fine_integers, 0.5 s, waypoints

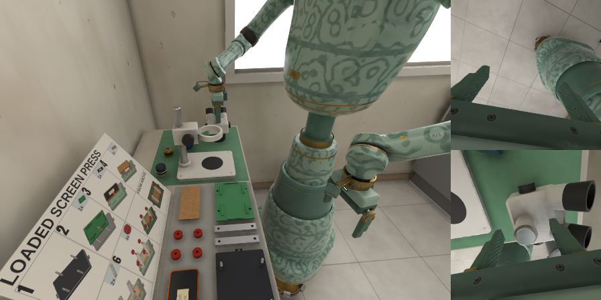R 348 -255 897, -1 0 -100, -13 -99 0, 72. L 138 338 848, 0 0 -100, 0 -100 0, 110. Base. Camera 536 637 1340, -20 -80 -57, -97 25 -2
34814,-25505,89735,-31332,1977,108,7200,13843,33764,84764,-31415,-1,5,11000,0,0,0

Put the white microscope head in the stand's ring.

34786,-25485,88147,-31333,1985,31,7200,13828,33772,84738,-31415,0,2,11000,-1,13,1
